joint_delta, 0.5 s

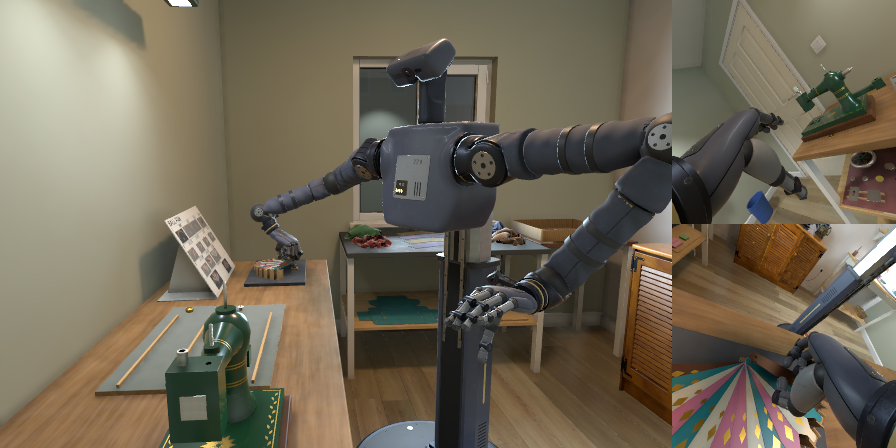R joints -47 69 31 76 91 -106 -156, 162 -619 59, -6 -4 -100, -66 75 1, 8, tips 17 30 107, 18 61 108, 6 44 70, -10 40 63, -22 39 57. L joints -14 98 -66 132 -77 -77 145, 337 379 152, 72 0 -70, -70 0 -72, 96, tips 15 12 123, 21 -106 124, 4 -106 125, -13 -107 122, -28 -104 102. Torso joints 709. Base. Camera 900 829 459, -54 -83 -16, -83 55 -1

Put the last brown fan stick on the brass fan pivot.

R518502469488501514494498t500501499i500498499m500500500r500500500l500500500 B500500500
